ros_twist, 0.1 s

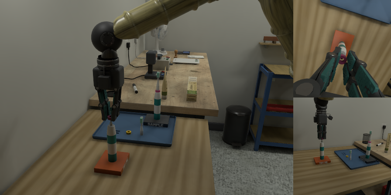R 848 -109 193, -1 0 -100, -96 27 1, 17. Camera 793 611 514, -8 -93 -35, -100 8 1

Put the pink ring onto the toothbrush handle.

twist: {linear: {x: 0.002, y: -0.001, z: -0.039}, angular: {x: 0.00, y: 0.00, z: 0.00}}
gripper: {position: 0.013}
